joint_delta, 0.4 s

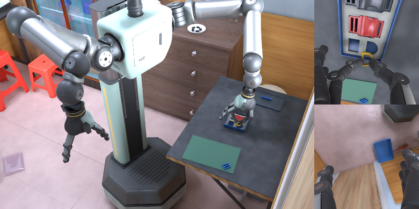R joints 9 136 -11 109 -73 43 18, 360 -526 1136, 0 0 -100, 0 100 0, 126, tips 0 -75 145, 23 74 147, 0 74 147, -23 74 147. L joints 107 33 -126 100 -57 15 -1, 526 175 857, -5 -12 -99, 92 39 -10, 8, tips 0 13 145, 23 -79 145, 0 -12 147, -23 -84 143. Torso joints 705. Base. Camera 1080 -859 1972, -55 51 -66, 71 71 -4

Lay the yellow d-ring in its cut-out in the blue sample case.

R500499500501500499501500 L485521502488496502430492t500489495i500501500m500518492r500505502 B500500500
